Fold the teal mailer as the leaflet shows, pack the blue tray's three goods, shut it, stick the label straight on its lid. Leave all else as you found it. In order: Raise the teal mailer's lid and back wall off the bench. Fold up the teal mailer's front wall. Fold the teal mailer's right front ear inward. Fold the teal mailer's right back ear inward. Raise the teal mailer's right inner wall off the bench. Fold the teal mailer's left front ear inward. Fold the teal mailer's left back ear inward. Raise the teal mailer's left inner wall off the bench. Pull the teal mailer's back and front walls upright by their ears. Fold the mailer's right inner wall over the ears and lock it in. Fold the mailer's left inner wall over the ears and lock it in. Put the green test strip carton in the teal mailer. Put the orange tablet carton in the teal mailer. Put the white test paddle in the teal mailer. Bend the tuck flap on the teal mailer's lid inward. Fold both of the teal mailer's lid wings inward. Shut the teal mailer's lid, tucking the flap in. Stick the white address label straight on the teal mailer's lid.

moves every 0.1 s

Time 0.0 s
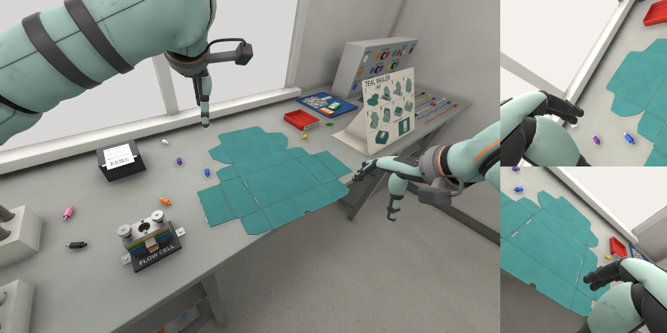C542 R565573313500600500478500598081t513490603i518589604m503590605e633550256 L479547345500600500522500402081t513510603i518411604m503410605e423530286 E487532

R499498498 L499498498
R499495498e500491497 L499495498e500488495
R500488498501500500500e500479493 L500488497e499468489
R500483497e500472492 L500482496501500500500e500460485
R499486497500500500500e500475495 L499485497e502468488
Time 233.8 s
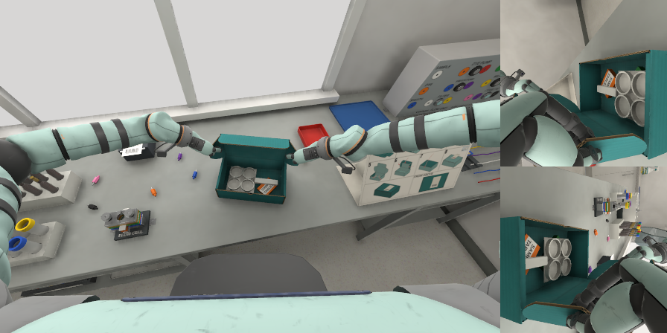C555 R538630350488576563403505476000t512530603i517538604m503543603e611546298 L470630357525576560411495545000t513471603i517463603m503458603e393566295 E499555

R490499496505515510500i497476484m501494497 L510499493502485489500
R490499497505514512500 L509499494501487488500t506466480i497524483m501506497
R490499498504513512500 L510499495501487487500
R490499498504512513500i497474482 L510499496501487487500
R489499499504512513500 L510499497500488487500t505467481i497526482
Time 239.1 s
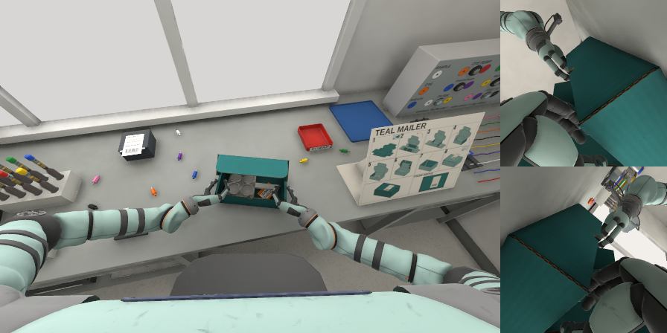C555 R530653331494513599401489495024t513520604i518557605m503557605e607609253 L474652338528512595404511527025t512480604i518442605m503443605e394596276 E499555

R501491500498500500500 L500491500497500501500
R501489501497500501500 L500489501496500500500
R501488502494500501500 L500487502494500500500
R503486503491500501500 L499486503492500501500
R503485500489501501500 L498484501489500501500
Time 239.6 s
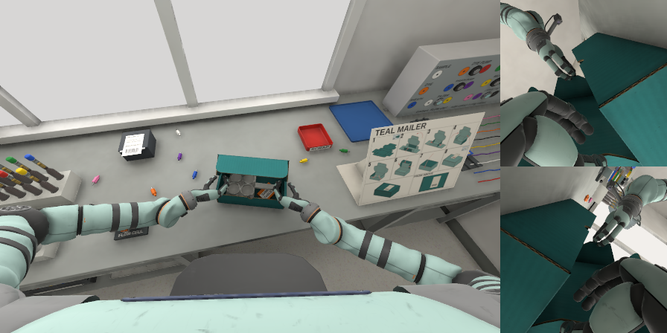C555 R531647333494522597401488496024t513520604i518557605m503557605e609608250 L474647339528522594404513525024t512479605i518442605m503443605e390591277 E499555

R502481496488501503500 L497482497487500500500
R501476489487500505500 L496478490486499499500
R501475482486501505500 L494475484485498498500
R506476477485502505500 L490475479484498498500
R513477475484502506500 L483475478484499498500
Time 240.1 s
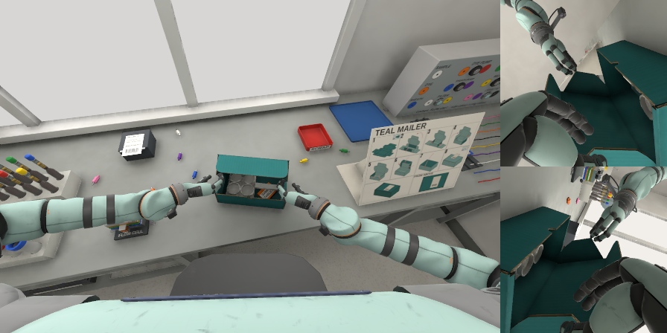C555 R532636326493546589402480503024t513520604i518557605m503557605e619597253 L470637333526547584404521518024t512479605i518442605m503443605e381581273 E499555

R513482479487502505500 L484481482488499498500
R506491489 L493490491
hold
R500499501
hold
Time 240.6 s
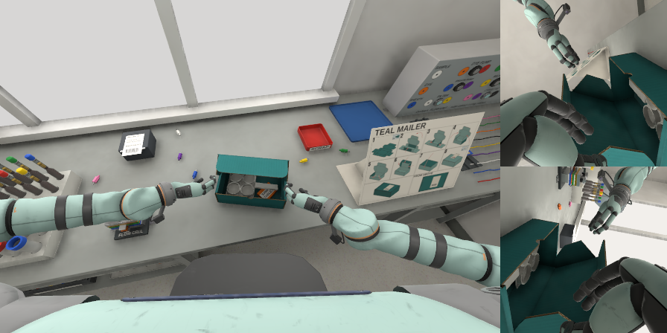C555 R536632320492556583403476507024t513520604i518557605m503557605e624590253 L466632328526555579404524515024t512479605i518442605m503443605e376574270 E499555

hold
R500498499
L500499500
hold
hold
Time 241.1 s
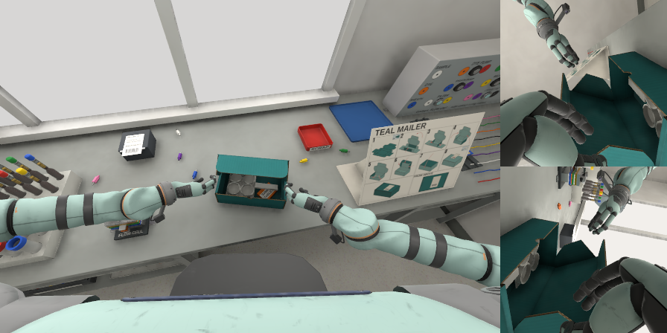C555 R536632321492555583403476507024t513520604i518557605m503557605e624590253 L466632329526555579404524515024t512479605i518442605m503443605e377575270 E499555

R510492498t500497500i500504500m500504500 L490491500t500503500i500497500m500497500
R519486499499500500500t500491500i500509500m500510500 L483482501499499500500t500508500i500491500m500491500e490482491
R521493509494499499500t500486500i500515500m500515500 L492473501497496499500t500511500i500489500m500488500e493474502
R519503521489499498500t500482500i500517500m500518500 L505466502495493498500
R519508529487499497500i500513500 L511465504492491498500
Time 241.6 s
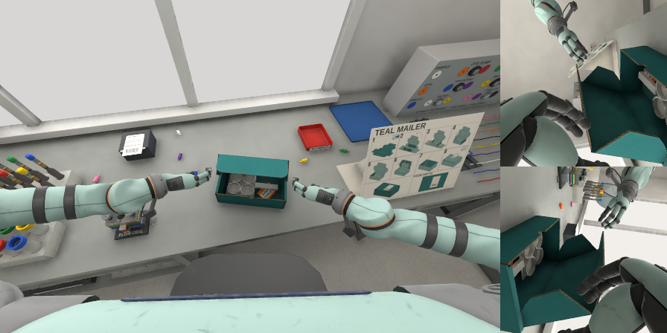C555 R544631325492563578403478508050t513509604i518571605m503571605e629579257 L463622330522558578404526508043t512488605i518433605m503432605e374564271 E499555

R522510535483499497500t500492500 L517469507488486498500
R525512541480499497500 L522476509484481498500
R518513544478498497500 L524486508481479498500
R508513546477498496500 L524495506481478497500
R493511546478499495500 L523499506482478497500e532499536
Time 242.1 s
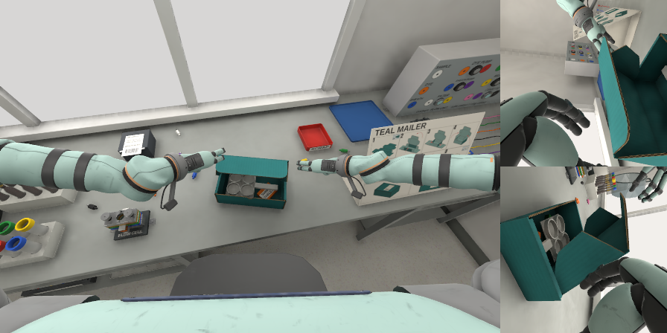C555 R553640346494587549402487511065t513500604i518578605m503578605e620557286 L474612333501579562409527468047t512490605i518431605m503430605e384553290 E499555

R479510544479499495500 L522499507482478497500e536499534
R471511542479499495500 L522500508481478497500e538498531
R468513540480499495500 L523501508481478497500
R463516530485498496500 L524500508482478497500
R458522517491499497500e444534514 L524500507482478497500
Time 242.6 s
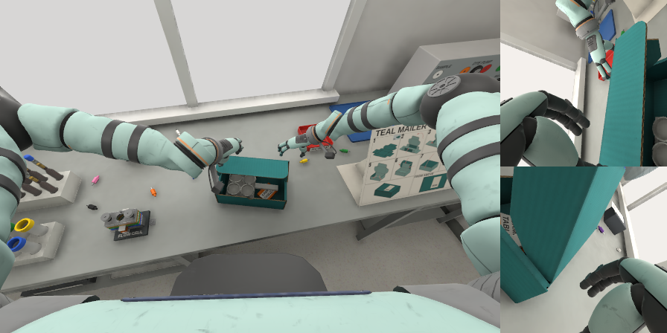C555 R539648367500599514401498511065t513500604i518578605m503578605e581551315 L487614337487595528433512427047t512490605i518431605m503430605e406552305 E499555

R457528505 L524500507481478497500
R459530497 L524500508482478497500
R472520495 L524501508482478497500
R489508496 L523502508482478497500
R498502497500500500500 L522502509482478497500
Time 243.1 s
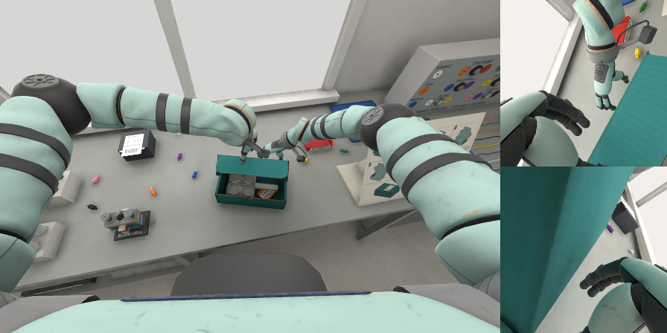C555 R522659369501599511401500511065t513500604i518578605m503578605e565565316 L500615341489598487470484406047t512490605i518431605m503430605e426550313 E499555

L522501509482478497500
L515500505488485498500
hold
hold
hold
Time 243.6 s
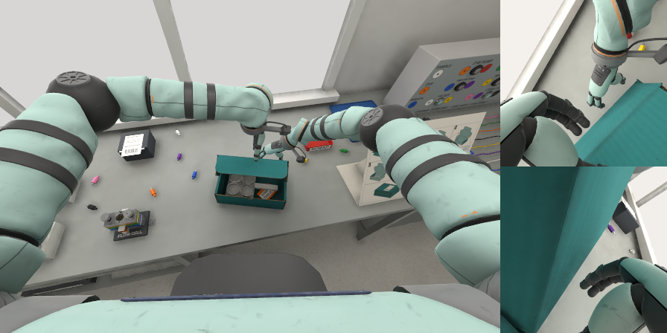C555 R521660368501599510401500511065t513500604i518578605m503578605e564565315 L506616343496595468490467406047t512490605i518431605m503430605e434550314 E499555

hold
hold
hold
L499499498
L499499498
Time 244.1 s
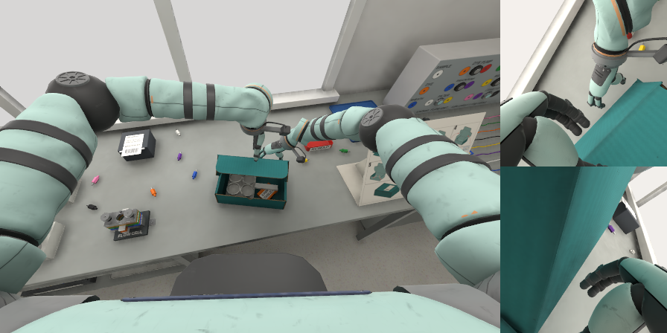C555 R522660368501599510401500511065t513500604i518578605m503578605e565565315 L506616343496595468490468406047t512490605i518431605m503430605e434551314 E499555

R499498498
hold
L499499499
R499498494 L500506497
R499498489 L500515494501500500500
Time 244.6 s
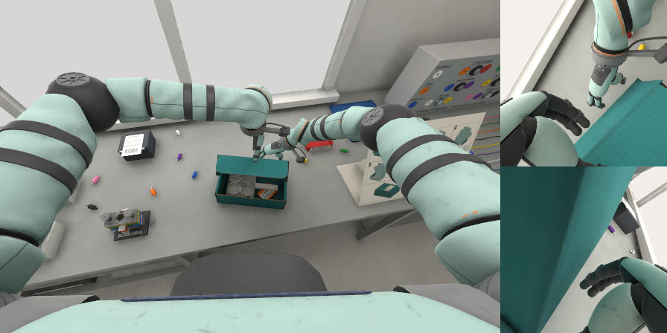C555 R521660368501599510401500511065t513500604i518578605m503578605e565565316 L506617343496595468490468406047t512490605i518431605m503430605e434551315 E499555

R499498490 L499515494
L499511495501500499500
L499510491509500499500
L498511486519500498500
L497511485523500497500
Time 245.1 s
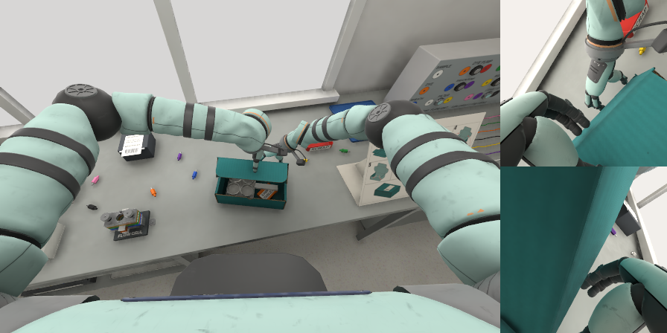C555 R521660365501599510401500511065t513500604i518578605m503578605e567563316 L506624340497598478490478403048t512491605i518431605m503430605e433556314 E499555

L498511486522500497500
L499511489520500498500
L499511491519500498500t500498500
L499511493518500498500
L499511496516500498500e505519496
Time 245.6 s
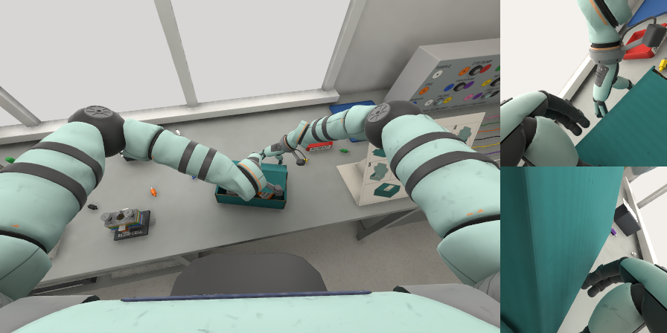C555 R521660366501599510401500511065t513500604i518578605m503578605e567564316 L505631335503598520489520403048t512492604i518431605m503430605e432566312 E499555

L499511498512500499500e506516496
L500510500509500500500t501497500e505514496
L500509502506499500500e504508498
L500508504e503505499
L500507507498500501500
